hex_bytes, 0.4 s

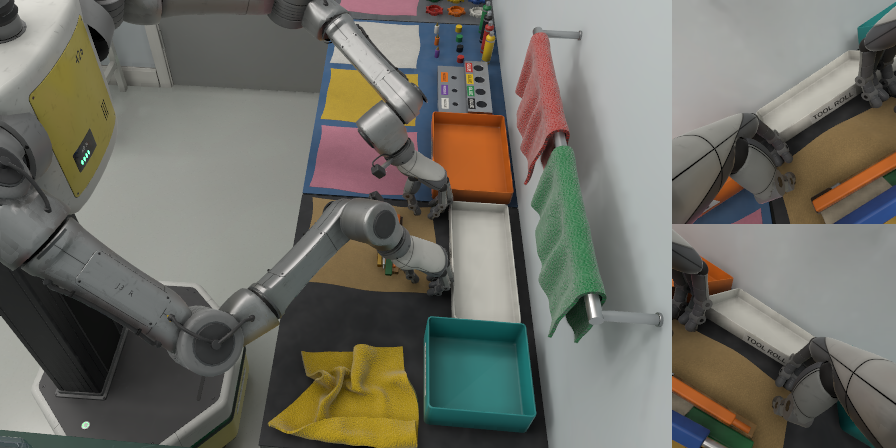R 169 1021 710, 2 100 8, 99 -1 -11, 16, tips 17 37 132, 24 67 134, 6 72 135, -11 68 131. L 189 1020 890, 0 100 -9, -99 1 11, 16, tips 17 -37 132, 24 -67 135, 6 -72 135, -11 -68 131. Base. Camera 1036, 0 77 64, 100 0 0

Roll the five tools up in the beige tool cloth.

8037D7805800800800FFF80E86C7D87F97AD7EC8007C07EE8007D87FF804833800800800800F157EE8B283E80E7AA8228017DD819801815800800800800
